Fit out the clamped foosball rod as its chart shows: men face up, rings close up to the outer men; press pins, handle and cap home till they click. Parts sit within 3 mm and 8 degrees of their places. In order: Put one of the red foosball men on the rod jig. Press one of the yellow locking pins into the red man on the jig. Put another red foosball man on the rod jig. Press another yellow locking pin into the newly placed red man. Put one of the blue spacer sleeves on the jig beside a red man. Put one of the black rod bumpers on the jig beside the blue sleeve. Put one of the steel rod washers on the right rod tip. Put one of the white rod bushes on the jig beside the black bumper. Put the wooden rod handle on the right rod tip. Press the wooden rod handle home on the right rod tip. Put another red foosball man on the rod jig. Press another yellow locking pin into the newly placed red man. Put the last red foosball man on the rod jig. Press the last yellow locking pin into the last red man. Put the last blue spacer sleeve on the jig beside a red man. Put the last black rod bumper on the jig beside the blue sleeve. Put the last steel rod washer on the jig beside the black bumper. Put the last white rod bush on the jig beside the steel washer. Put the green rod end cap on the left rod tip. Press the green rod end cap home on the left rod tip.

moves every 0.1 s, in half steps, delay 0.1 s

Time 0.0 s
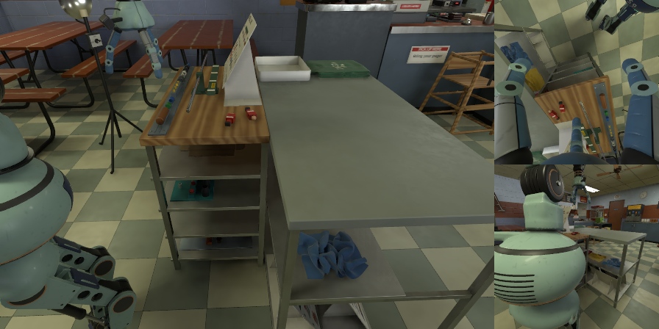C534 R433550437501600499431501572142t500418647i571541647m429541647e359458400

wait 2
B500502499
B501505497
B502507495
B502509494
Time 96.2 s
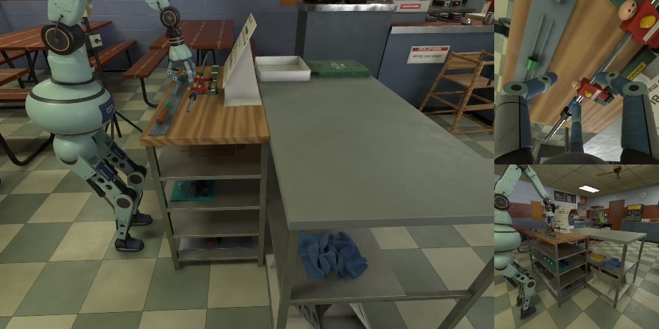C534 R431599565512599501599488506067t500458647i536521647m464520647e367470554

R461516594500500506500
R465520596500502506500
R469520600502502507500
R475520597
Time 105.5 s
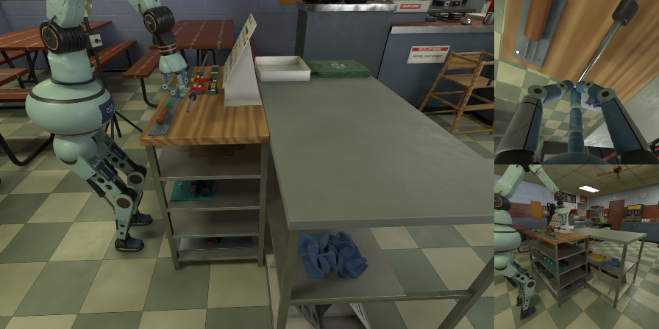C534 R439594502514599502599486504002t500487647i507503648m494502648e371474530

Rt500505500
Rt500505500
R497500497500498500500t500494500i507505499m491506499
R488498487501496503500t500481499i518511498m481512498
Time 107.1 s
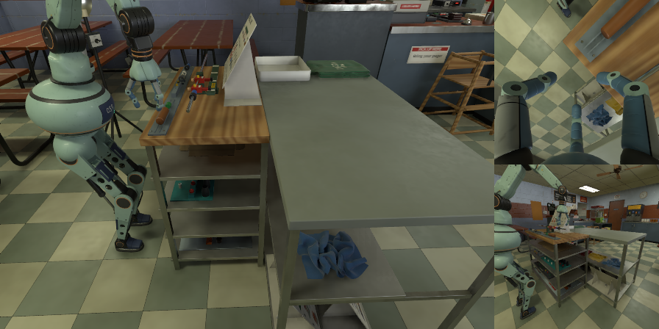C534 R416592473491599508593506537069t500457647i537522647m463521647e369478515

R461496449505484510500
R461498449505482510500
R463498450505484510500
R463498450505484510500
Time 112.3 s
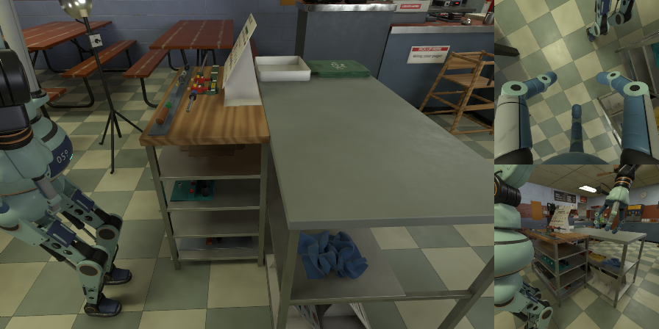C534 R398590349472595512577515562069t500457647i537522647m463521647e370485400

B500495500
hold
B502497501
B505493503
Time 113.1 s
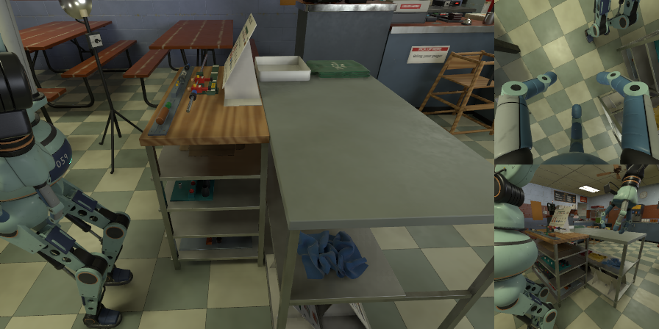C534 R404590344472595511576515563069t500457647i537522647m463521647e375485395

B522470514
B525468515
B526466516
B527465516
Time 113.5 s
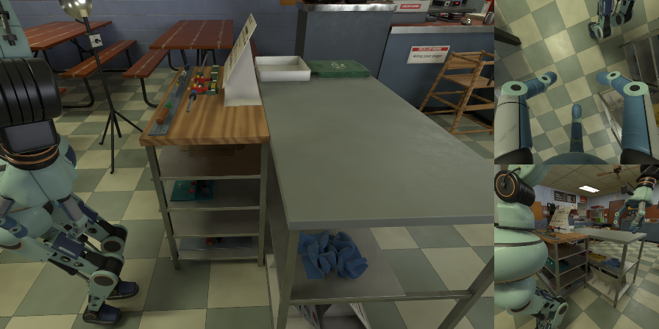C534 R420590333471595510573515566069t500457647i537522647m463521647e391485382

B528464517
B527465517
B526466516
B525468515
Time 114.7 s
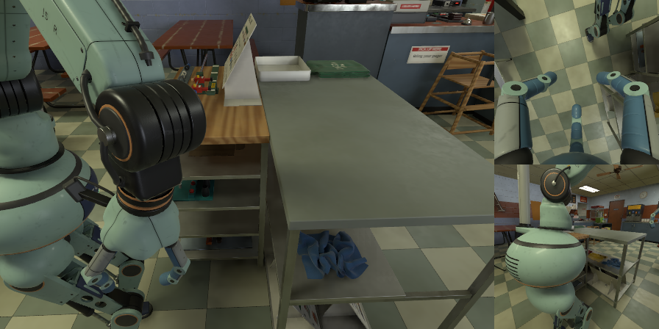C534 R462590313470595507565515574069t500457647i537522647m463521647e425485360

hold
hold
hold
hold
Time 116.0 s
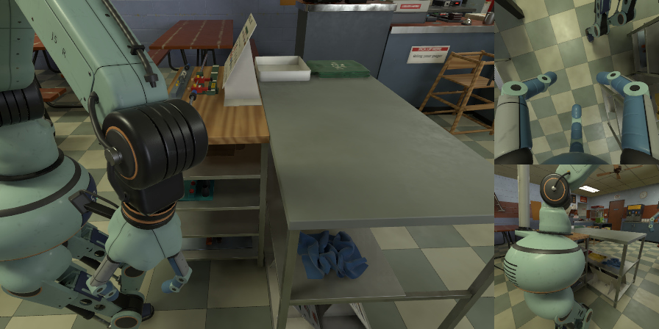C534 R461597313470595507565515574069t500457647i537522647m463521647e424494360

R500552500e502550501
R502546501e502546501
R502538501e499542502
R500540500e499542502
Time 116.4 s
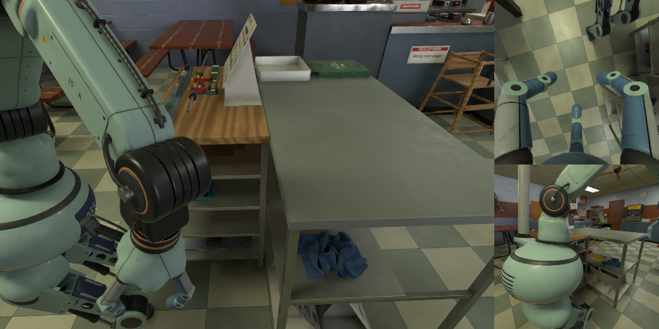C534 R461607313470595507565515574069t500457647i537522647m463521647e425504360

R500542500e502544501
R503542499e502544501
R503542499e502542501
R500540500e502540501
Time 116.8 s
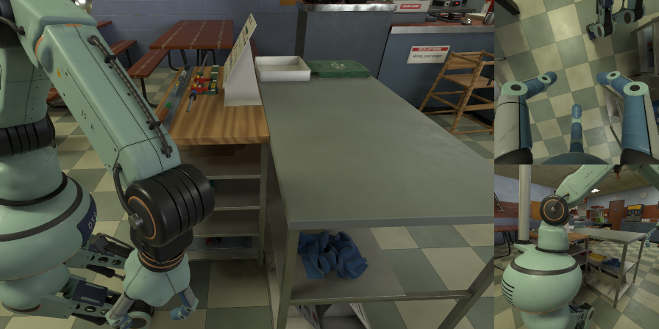C534 R461616313470595507565515574069t500457647i537522647m463521647e425514361

R500542500e502540501
R500542500e503540502
R500540500e502538504
R502542501e503540502
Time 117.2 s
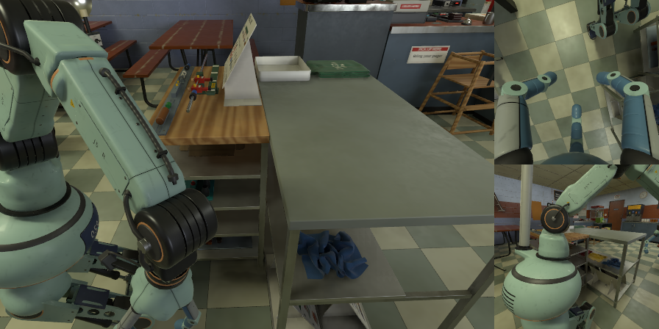C534 R461626313470595507565515574069t500457647i537522647m463521647e426523361

R502540501e505540503
R500538500e504538505
R500542500e504542505
R502542501e506542506
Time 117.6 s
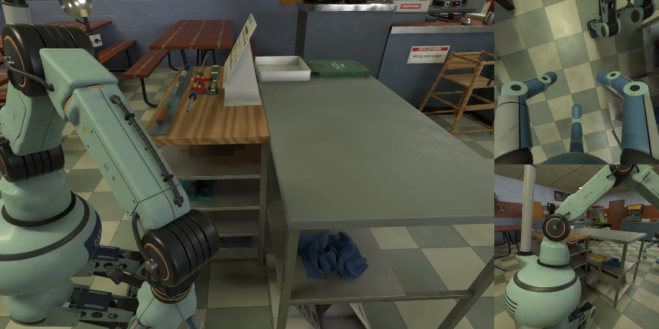C534 R462635313470595507565515574069t500457647i537522647m463521647e426532362

R502542501e506542506
R500540500e506540506
R500540500e506540506
R500540500e506540506
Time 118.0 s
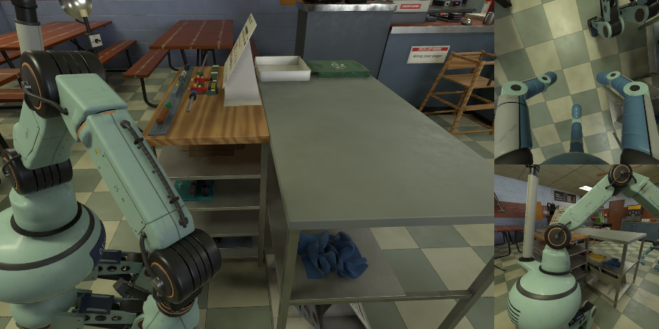C534 R462643313470595507565515574069t500457647i537522647m463521647e427539363

R500538500e506538506
R500538500e506538506
R500538500e505538503
R500536500e505534503
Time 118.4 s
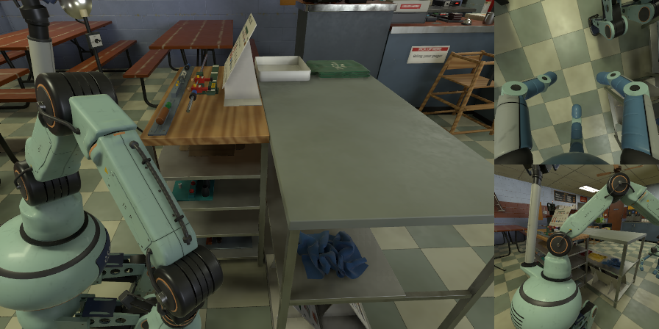C534 R462652313470595507565515574069t500457647i537522647m463521647e429549364

R498532499e502530504
R498524499e501524503
R500516500e500514500
R500508500
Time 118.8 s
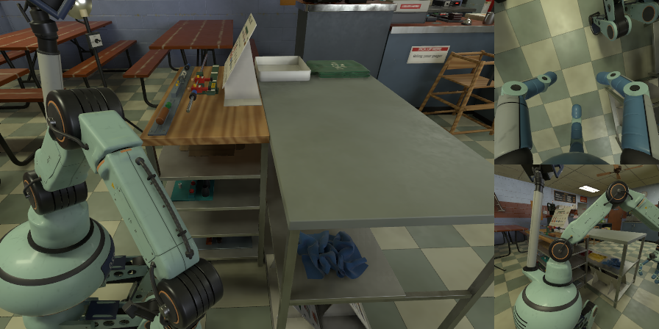C534 R461659313470595507565515574069t500457647i537522647m463521647e429555365

R500504500
hold
hold
R509508524499500497500
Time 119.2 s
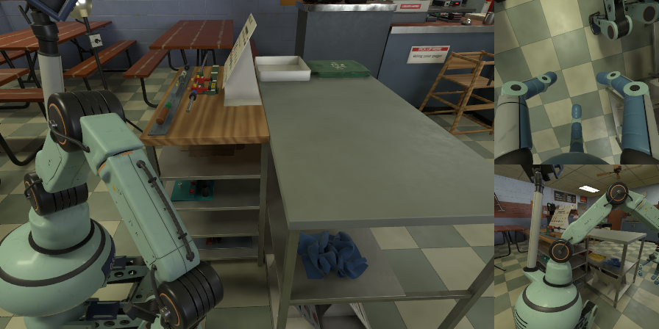C534 R461659313470595507565515574069t500457647i537522647m463521647e430555364

R522518550499502495500
R532524572497502494500
R537528582497502494500
R541530589498502492500
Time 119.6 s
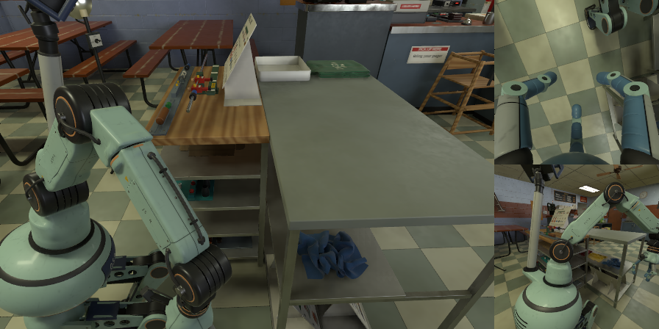C534 R468664328474597505567514573069t500457647i537522647m463521647e431553372

R540530591499504490500
R539530592499504490500
R537532591498502492500
R534534592498502492500
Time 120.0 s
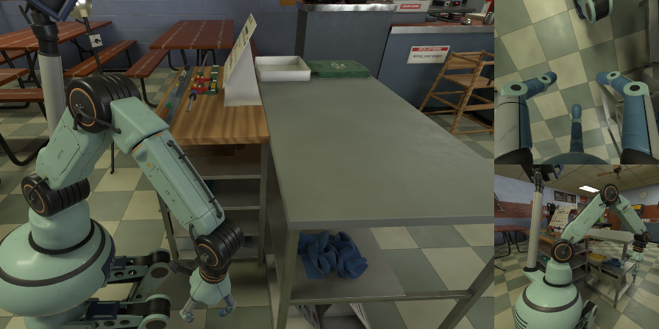C534 R477671348481598504569511572069t500457647i537522647m463521647e433552380

R529534593498504492500
R524534593501504491500
R520536596501502491500
R516538595498502492500
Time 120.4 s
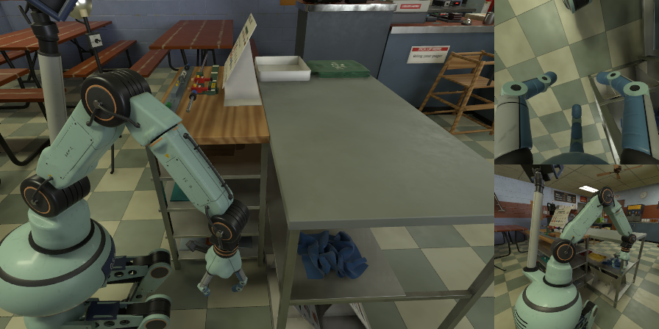C534 R483679369487599503571508570069t500457647i537522647m463521647e436553389

R512540595498502492500
R507540595501502491500
R503542594501502491500
R498542594498502492500
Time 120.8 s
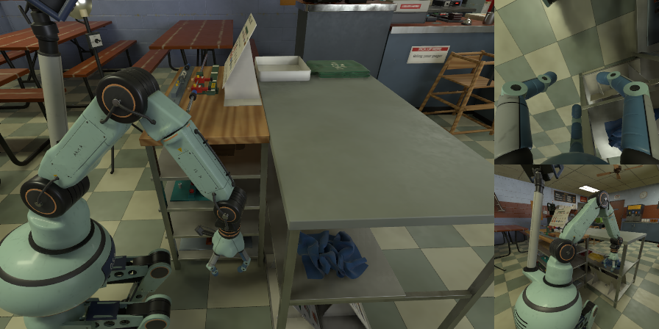C534 R485688390493600501572504569069t500457647i537522647m463521647e439555397

R496542593498502492500
R495542592500502493500
R495538583500502493500
R497530568
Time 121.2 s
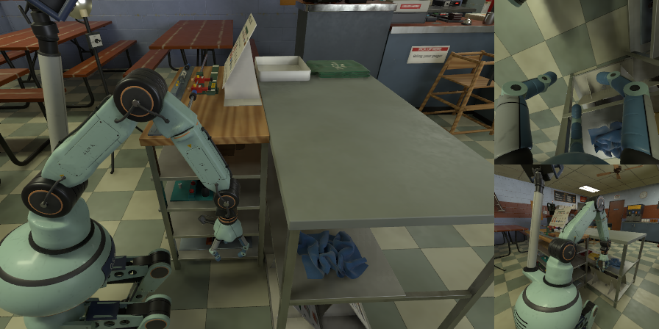C534 R484697410499600499574502568069t500457647i537522647m463521647e442559407

R498520547500500496500
R497512524
hold
hold
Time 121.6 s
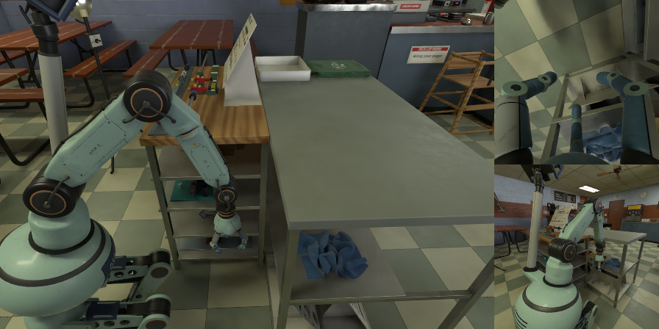C534 R484700417500600499574500568069t500457647i537522647m463521647e442561410

hold
hold
hold
hold
R509510501501508498500t500506500i495497500m504497500
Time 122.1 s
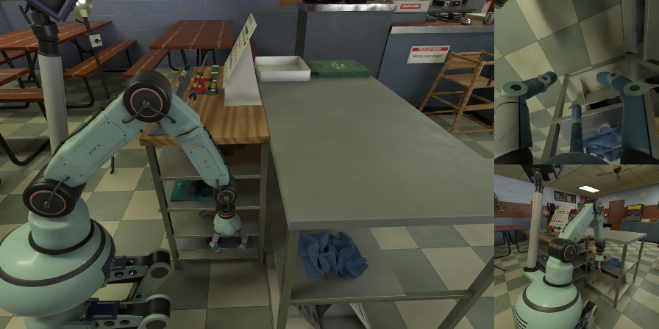C534 R484700416500600500574500568069t500457647i537522647m463521647e442560410

R516522500500516496500
R518528501501518494500t500506500m504497500
R518528501501520494500t500506500i495497500m505498500
R521530500501522494500t500506500i495497500m505498500
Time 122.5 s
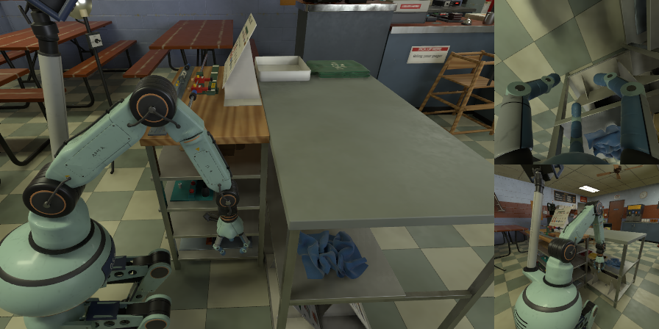C534 R487705417504600500581497559059t500463647i532519647m467519647e445564411

R521534500502522492500t500506500i495497500m505498500
R521536500502524492500t500507500i495497500m505497500
R521536500502524492500t500506500i495497500m504497500
R521538500505524491500t500506500i495497500m504497500
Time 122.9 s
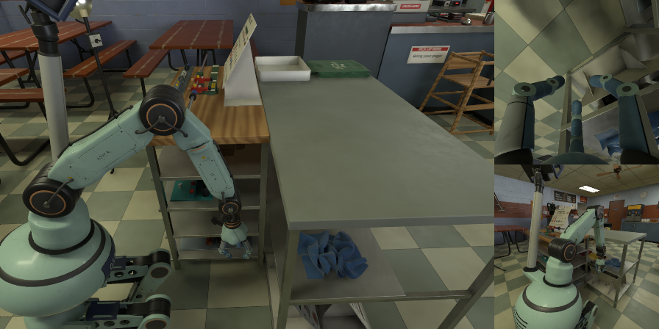C534 R492712417509600501590492543045t500471647i526516647m473516647e449570411

R521540500505526491500t500506500i495497500m505497500
R521542500505528491500t500506500i495497500m505497500
R520544502505528491500t500506500i495497500m505497500
R518546501505530491500t500506500i495496500m505497500
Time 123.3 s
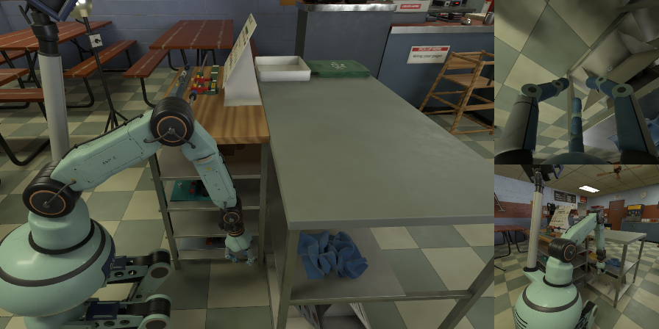C534 R497723417516599502596484521030t500480647i520512647m478512647e455580411

R518546501506530490500t500506500i495496500m505497500
R521546500506530490500t500506500i494497500m505497500
R517548498508532491500t500506499i494497499m505497499
R516550500509532489500t500506499i494497499m505497499
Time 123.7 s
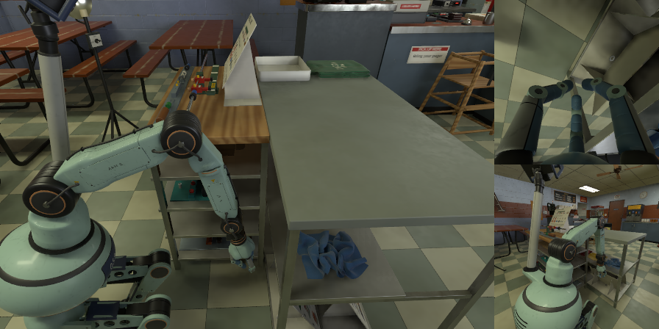C534 R502733417523597502597477496015t500487647i514508647m484509647e459590412

R513550501511532490500t500506500i495497500m505497500
R513550501513532489500t500505500i495497500
R512550500513532489500t500505500i495497500m504498500
R510550499512532491500i495497500m505498500
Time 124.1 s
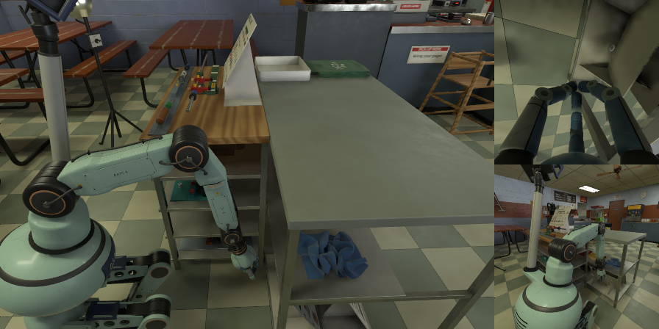C534 R505745417531595504591472471003t500493647i508505647m489506647e462601412

R506552497513534489500i495497500m505498500
R505550499513534489500i496497499m504497500
R504550498515532490500m505497499
R502550497515532490500t500504498i494496497m504497498
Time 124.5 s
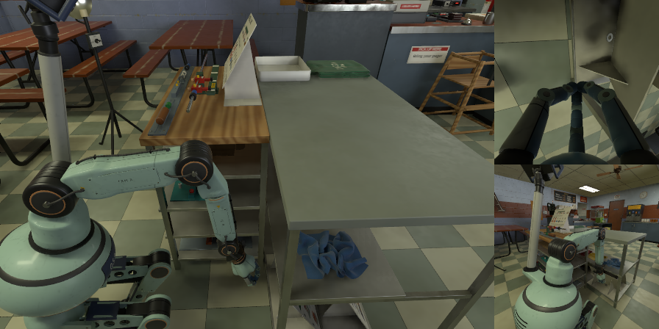C534 R506756417539592505578470445000t500493648i507504648m492505648e464613412

R499550497517532491500t500506497i492495495m505497496
R497550498518532490500
R495548497518532490500m505497497
R495546497518532490500i493495496
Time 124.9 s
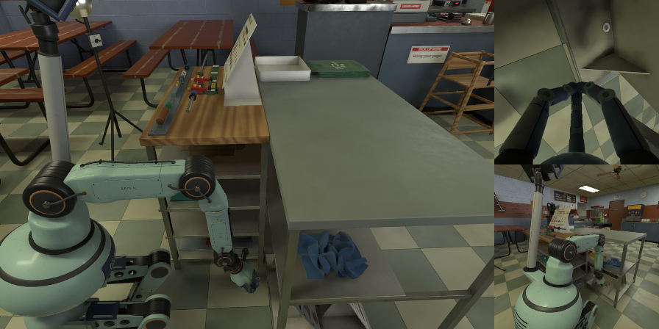C534 R506767416546588507560474424000t500494647i506504648m492504646e464625411

R493544496519530491500i493496496
R489544496518528492500t500505497
R489542496518528492500
R488540497521528492500i494496496
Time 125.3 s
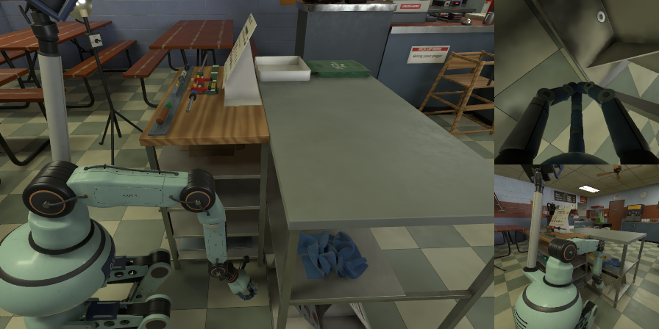C534 R504776416553584508540483410000t500494647i506504648m493504647e463636411

R486540496521528492500
R484538495520526493500t500504498
R483534497518524492500
R481534496518524492500i494497497
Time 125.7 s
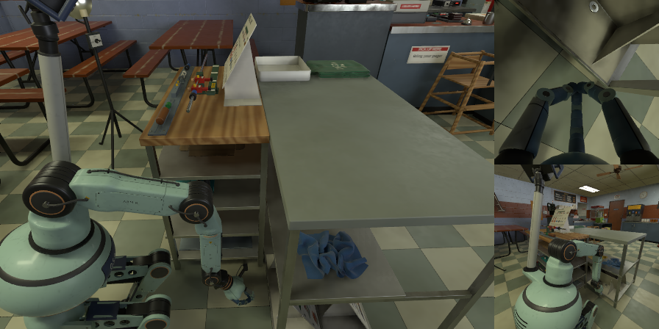C534 R501785415559580509520497402000t500494647i506504648m493504647e461647410

R480532495520524493500
R480530495520522493500
R481528496519520495500
R481526496517520494500
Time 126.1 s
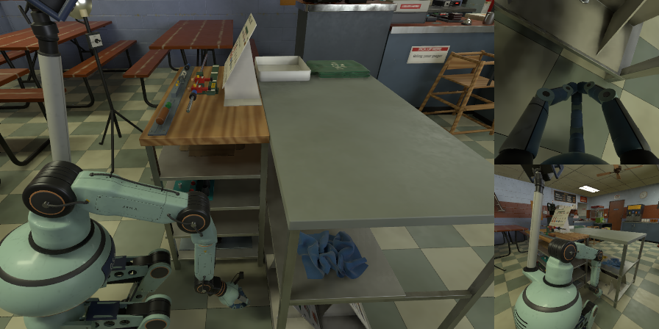C534 R497791414564576511503511401000t500494647i506505648m493504647e458656409

R479524497517520494500
R479522497516516496500t500503498
R479520497516516496500
R481518496516516496500m504498498
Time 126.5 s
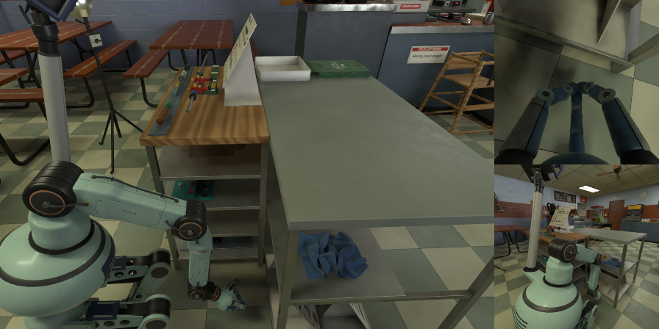C534 R492796413568572511490524404000t500493647i506504648m493504647e455663408

R483518497516514496500
R481516496514512496500
R483512497511510497500i494498497
R489508498508506498500
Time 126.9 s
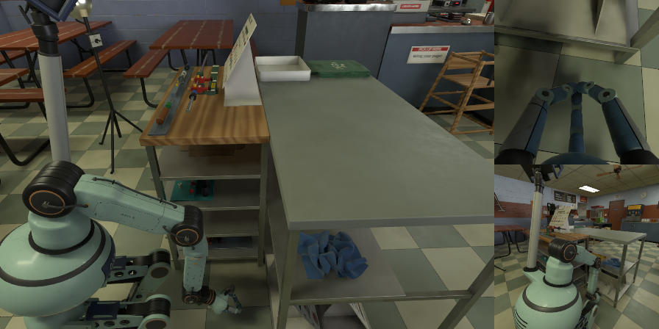C534 R489799413571569512482535408000t500493647i506504648m493504647e452669408

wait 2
Rt500503498
Ri495498497m505497498
B507499502
B520497505
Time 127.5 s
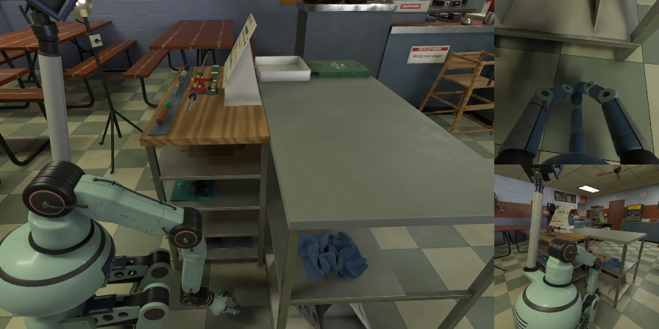C534 R488799413572568513481537409000t500493646i506505647m493504647e452670408

B534495509
B546494512
B554493514
B558492515
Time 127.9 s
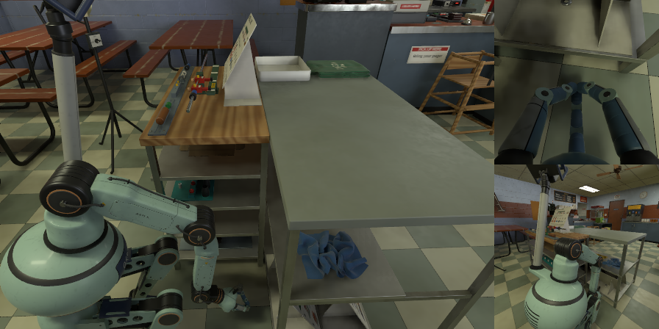C534 R504799418571568515484537408000t500493646i506505647m493504647e471670412

B558492515
B555492514
B549493513
B539495510
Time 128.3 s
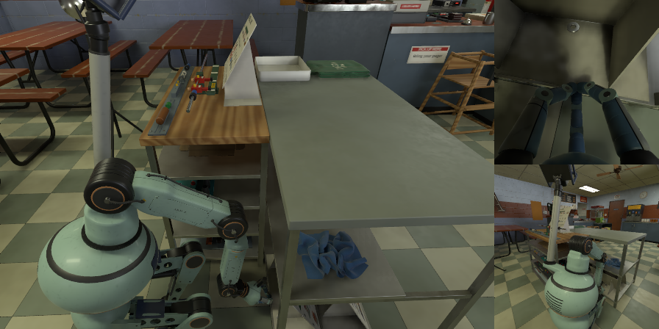C534 R529800426570569518488536408000t500493646i506505647m493504647e495669418

B526497507
B512498503
hold
hold
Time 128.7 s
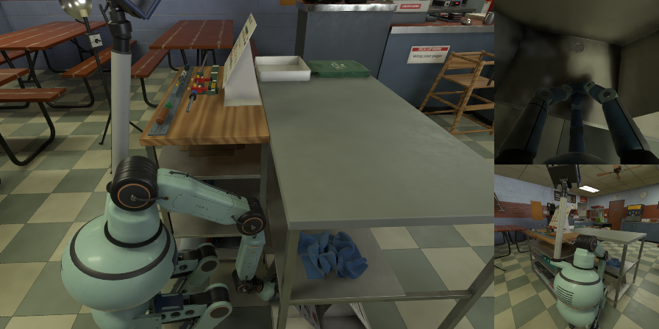C534 R538800429570569519490536407000t500493646i506505647m493504647e502669421

hold
hold
hold
Ri494497497 B498500500
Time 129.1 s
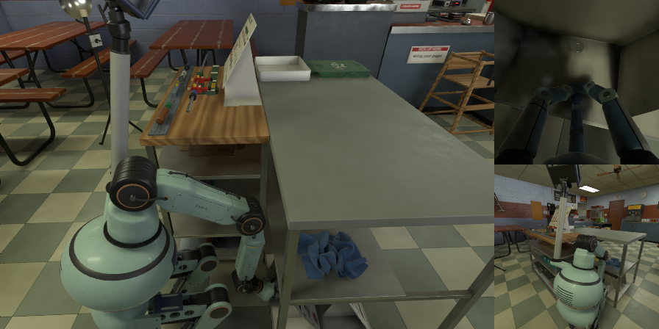C534 R538800429570569519490537407000t500493646i506505647m493504647e501670421

B492502500
B485505500
B485505500
hold
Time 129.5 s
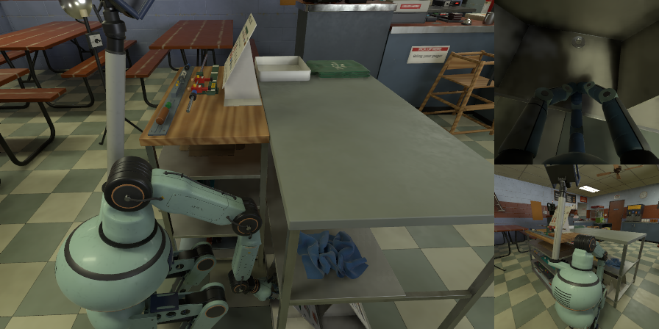C534 R532799429570568519490537407000t500493646i506504647m493504647e496670420

hold
hold
hold
hold
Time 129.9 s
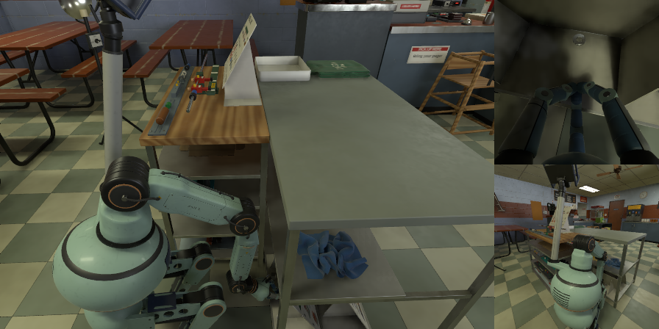C534 R532800429570569519490537407000t500493646i506504647m493504647e496670420

R514500505479482495500
R525502510458464490500
R528502513452458488500
R529502511452456488500
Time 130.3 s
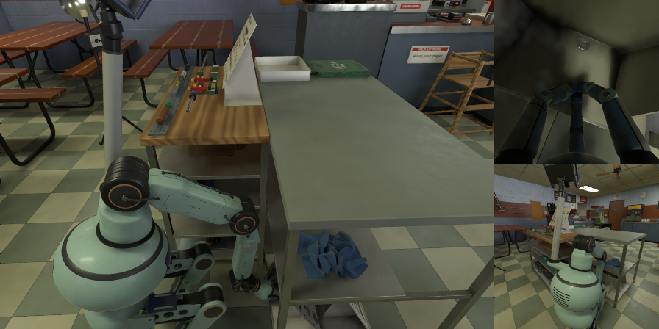C534 R537800431571568518512512402000t500493646i506504647m493504647e496670422

R529502511452456488500
R529504511451456489500
R529504511451456489500
R529504508451458489500
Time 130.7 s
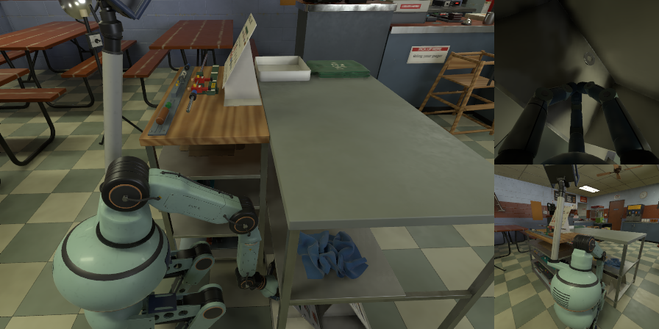C534 R543801433571568516544474414000t500493646i506504647m493504647e495671423

R530504507451458489500
R530504507451458489500
R530504507450458491500
R530506507451458492500
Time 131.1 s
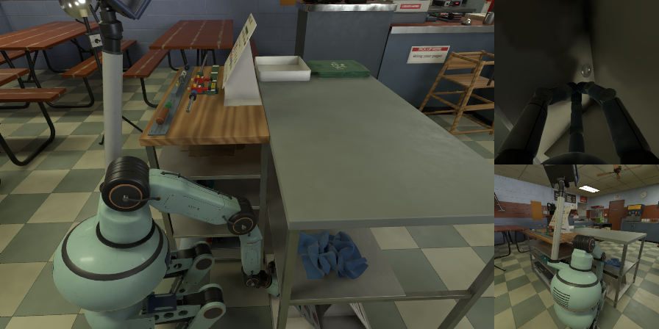C534 R549802434572568514561446442000t500493646i506504647m493504647e494672424

R530508507451456492500
R528508505451456492500
R529506504451458492500
R526506504456464493500
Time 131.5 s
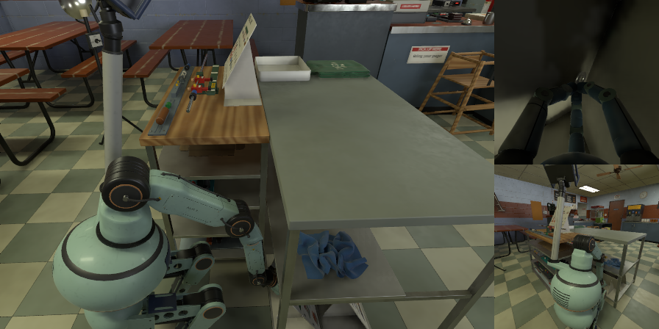C534 R556803435572568512569428488000t500493646i506504647m493504647e492675423

R515504503474478496500
hold
R500500500
R500500500500500500500
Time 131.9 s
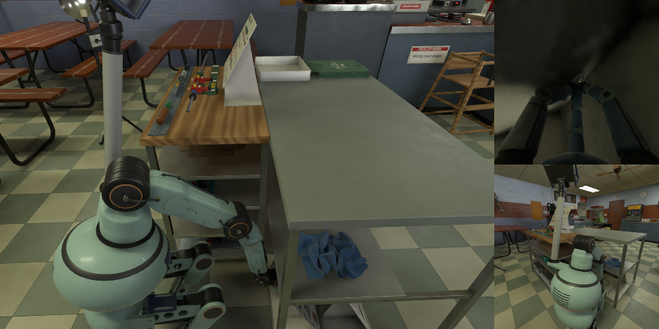C534 R558804436573568510567426510000t500493646i506504647m493504647e490677423

R500500500
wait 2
R514500501
R530502502i495498497
R535504503
R532504501
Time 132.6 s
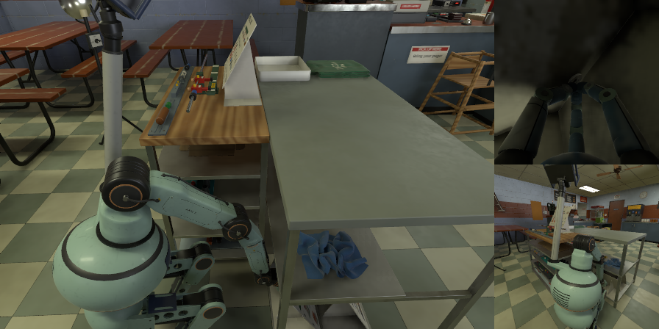C534 R563804436573568510567426510000t500493646i506504647m493504647e488681422

R522504501
R516504502
R513506502
R509506501
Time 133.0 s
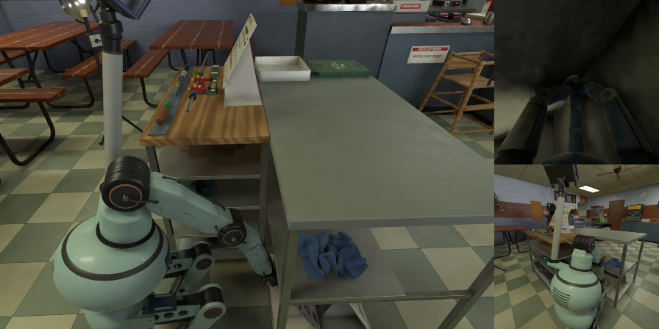C534 R566806436573568510567426509000t500492647i506504647m493502647e485684421

Rt500503498m504500497
Rt500502498
R499500502
R491500499t500501499m504500498
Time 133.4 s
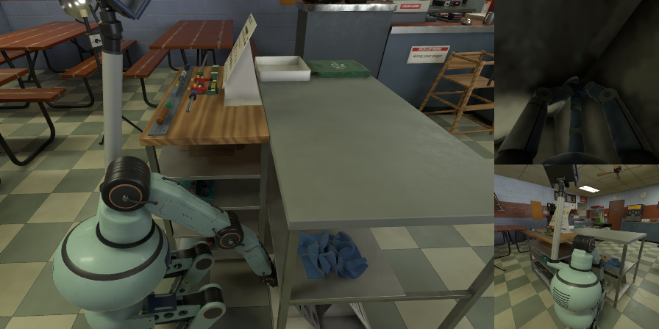C534 R566806436573567510567426509000t500494645i506505647m493503647e483686420

R481502499
R476502500
R483502500
hold
